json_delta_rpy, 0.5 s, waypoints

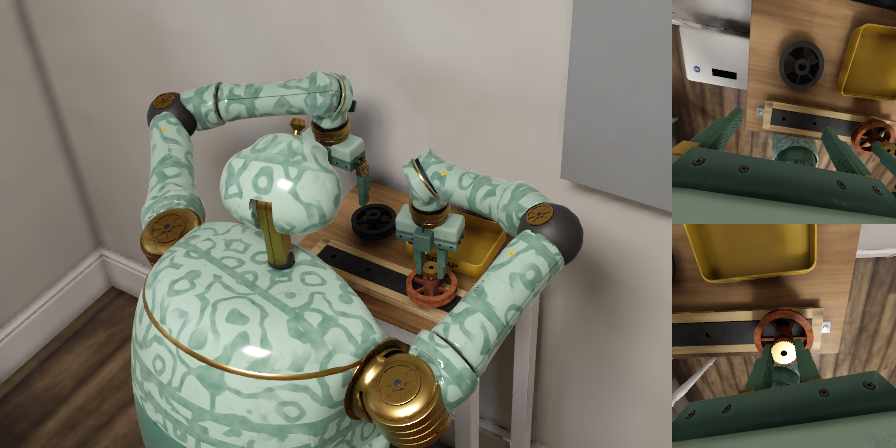R 465 27 91, -1 0 -100, 36 -93 -1, 29. L 476 262 152, 0 -1 -100, 12 -99 1, 110. Base. Camera -486 -813 1294, 50 57 -65, 69 -71 -9

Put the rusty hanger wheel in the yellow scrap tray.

{"right": {"position": {"x": 0.2, "y": 0.0, "z": 10.1}, "rotation": {"roll": 0.2, "pitch": -0.4, "yaw": -0.7}, "grip": 0.17}, "left": {"position": {"x": 0.2, "y": -0.3, "z": -0.1}}, "base": {"forward": 0.2, "left": 0.4, "turn_left": 0.0}}
